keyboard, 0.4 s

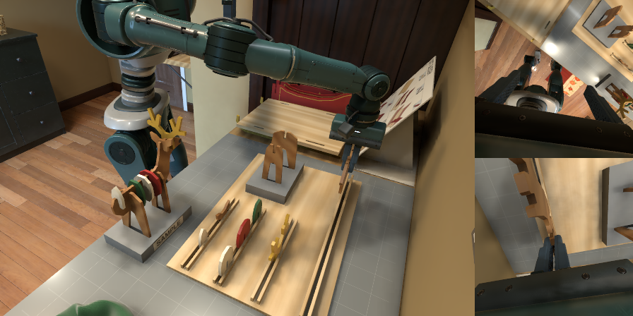R 279 428 612, 0 100 -1, -90 1 44, 5. L -17 169 898, 0 100 0, -8 0 -100, 110. Base. Camera 543, 1 56 83, 100 -2 0

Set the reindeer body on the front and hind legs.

R> a64 r54 w30 x5
